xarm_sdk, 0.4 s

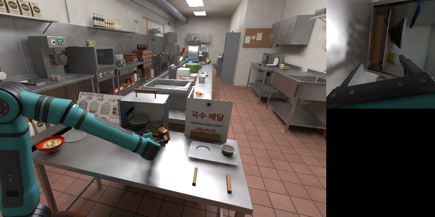R 433 -504 100, 92 13 -36, 31 30 90, 100. Base. Camera -412 -630 634, 93 5 -36, 6 -100 1
arm.set_servo_cartesian([433.3, -503.7, 100.2, 112.0, 13.7, 103.6])
arm.set_gripper_position(776)
base.move(0.0, 0.0, 0.0)

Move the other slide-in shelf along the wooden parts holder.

arm.set_servo_cartesian([429.8, -581.2, 103.2, 129.4, 17.6, 119.7])
